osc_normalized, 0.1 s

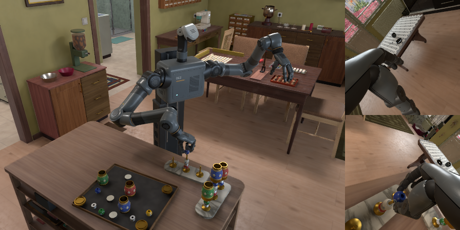R 470 -205 151, 0 0 -100, 46 89 0, 11, tips 17 27 123, 25 65 125, 6 44 65, -14 43 57. L 422 462 445, 0 0 -100, -100 0 0, 96, tips 17 13 122, 29 -106 123, 6 -107 125, -18 -107 121. Camera 1442 -857 1020, -76 43 -49, 49 87 2

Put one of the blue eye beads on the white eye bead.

[0.000, -0.001, -0.018, 0.000, 0.000, 0.000, 1.00, 0.000, 0.000, 0.000, 0.000, 0.000, 0.000, 0.000, 0.000, 0.000, 0.000, 0.000, 0.000, 0.000, 0.000, 0.000, 0.000, 0.000, 0.000, -1.00, 0.000, 0.000, 0.000, 0.000, 0.000, 0.000, 0.000, 0.000, 0.000, 0.000, 0.000, 0.000]
